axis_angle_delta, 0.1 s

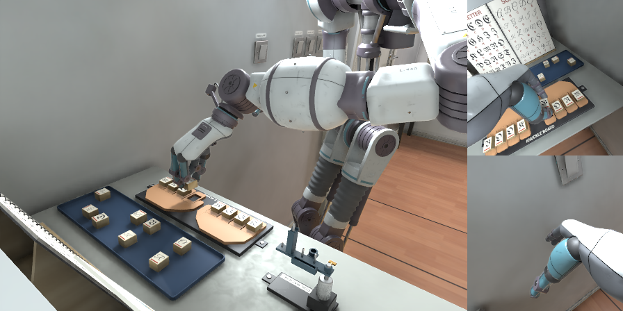R 335 -85 145, 82 -3 -58, -4 -100 0, 119, tips 21 -14 152, 30 130 154, 6 130 155. L 600 284 71, 6 -22 -97, -85 -53 7, 12, tips 22 -36 153, 24 -81 155, 9 -56 78. Base. Camera 684 1030 474, -23 -88 -41, -97 23 4

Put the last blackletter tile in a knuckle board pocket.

right position: 0.0 0.0 0.0; thumb: 0.0 0.0 0.0; index: 0.0 0.0 0.0
left position: -1.0 0.2 -1.1; rotation: 0.04 0.13 0.99 5.0; gripper: 0.0; thumb: 0.1 -0.9 -0.2; index: 0.1 1.0 -0.2; middle: 0.0 0.0 0.0
base: 0.0 0.0 0.0
